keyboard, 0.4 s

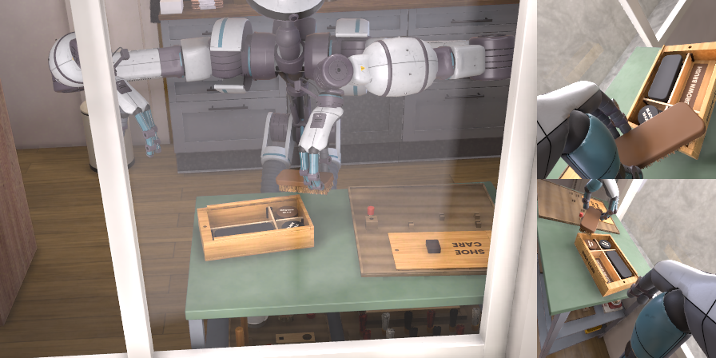R -367 795 1731, 0 100 0, 72 0 -69, 119, tips 21 -14 152, 30 130 154, 6 130 155. L 94 859 1625, 13 99 4, 42 -10 90, 51, tips 21 -23 153, 30 -94 155, 6 -95 154. Camera 1002, -2 47 88, 100 4 0

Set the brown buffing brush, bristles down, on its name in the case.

L> a76 r4 s5 k1 q17 l2 x15
